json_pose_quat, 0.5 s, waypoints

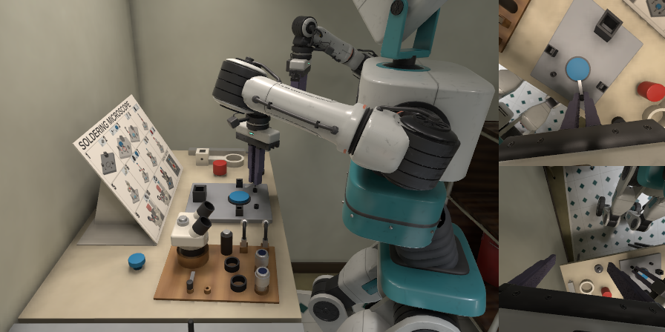R 338 -359 219, 0 0 -100, 0 100 0, 128. L 398 -102 61, 0 0 -100, 90 -44 0, 11. Base. Camera 143 756 535, 28 -86 -43, -95 -32 3
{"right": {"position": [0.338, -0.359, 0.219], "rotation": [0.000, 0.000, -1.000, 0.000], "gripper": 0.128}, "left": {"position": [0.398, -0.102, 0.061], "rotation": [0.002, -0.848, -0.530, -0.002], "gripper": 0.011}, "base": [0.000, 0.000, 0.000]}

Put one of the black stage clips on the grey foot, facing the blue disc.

{"left": {"position": [0.397, -0.101, 0.050], "rotation": [-0.003, -0.845, -0.534, -0.003], "gripper": 0.000}}
